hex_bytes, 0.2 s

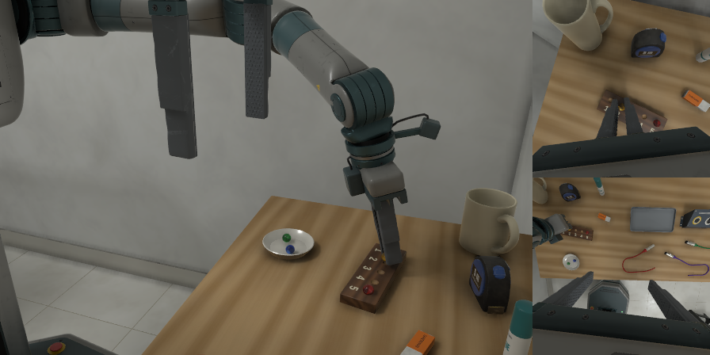R -43 135 453, 0 100 0, -45 0 -89, 128. L 197 407 645, 26 97 2, 6 1 -100, 15. Camera 1244, 0 40 92, 100 0 0

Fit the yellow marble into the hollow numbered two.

8008008008008008000007FB800809800800800EC6
